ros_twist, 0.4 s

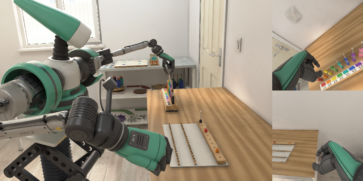R 512 -387 210, 1 60 -80, 100 -3 -1, 13, tips 15 27 124, 15 67 126, 6 44 74, -10 41 66, -21 39 60. L 426 701 181, 0 0 -100, -98 -21 0, 4, tips 15 -33 124, 16 -60 125, 6 -43 75, -10 -41 66, -21 -39 59. Base. Camera 603 -880 522, -24 93 -28, 97 24 -5

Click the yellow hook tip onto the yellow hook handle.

right_twist: {linear: {x: 0.000, y: 0.000, z: 0.000}, angular: {x: 0.00, y: 0.00, z: 0.00}}
right_gripper: {position: 0.013}
right_thumb: {thumb_x: 0.000, thumb_y: 0.000, thumb_z: 0.000}
right_index: {index_x: 0.000, index_y: 0.000, index_z: 0.000}
right_middle: {middle_x: 0.000, middle_y: 0.000, middle_z: 0.000}
right_ring: {ring_x: 0.000, ring_y: 0.000, ring_z: 0.000}
right_little: {little_x: 0.000, little_y: 0.000, little_z: 0.000}
left_twist: {linear: {x: 0.001, y: 0.000, z: -0.027}, angular: {x: 0.00, y: 0.00, z: 0.00}}
left_gripper: {position: 0.004}
left_thumb: {thumb_x: 0.000, thumb_y: 0.000, thumb_z: 0.000}
left_index: {index_x: 0.000, index_y: 0.000, index_z: 0.000}
left_middle: {middle_x: 0.000, middle_y: 0.000, middle_z: 0.000}
left_ring: {ring_x: 0.000, ring_y: 0.000, ring_z: 0.000}
left_little: {little_x: 0.000, little_y: 0.000, little_z: 0.000}
cmd_vel: {linear: {x: 0.000, y: 0.000}, angular: {z: 0.000}}
